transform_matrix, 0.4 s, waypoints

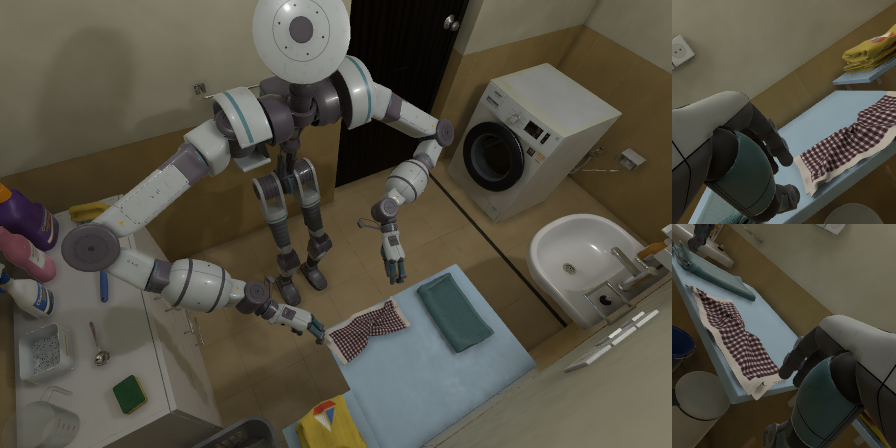R 536 -259 862, 37 17 -91, 73 56 40, 60, tips 21 18 153, 30 98 155, 5 98 154. L 526 111 890, 46 -16 -87, -83 26 -49, 24, tips 21 -36 153, 30 -80 154, 6 -81 154. Base. Camera 851 -450 2055, -45 36 -82, 55 83 6
right matrix: -0.581 0.727 0.365 0.536 0.810 0.560 0.173 -0.259 -0.079 0.397 -0.915 0.862; gripper: 0.060; thumb: 0.021 0.018 0.153; index: 0.030 0.098 0.155; middle: 0.005 0.098 0.154
left matrix: -0.301 -0.833 0.464 0.526 -0.954 0.256 -0.159 0.111 0.014 -0.491 -0.871 0.890; gripper: 0.024; thumb: 0.021 -0.036 0.153; index: 0.030 -0.080 0.154; middle: 0.006 -0.081 0.154
base: 0.000 0.000 0.000

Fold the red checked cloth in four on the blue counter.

right matrix: -0.693 0.660 0.289 0.548 0.719 0.659 0.218 -0.272 -0.046 0.359 -0.932 0.851; gripper: 0.061; index: 0.030 0.099 0.155; middle: 0.006 0.099 0.154
left index: 0.030 -0.081 0.154
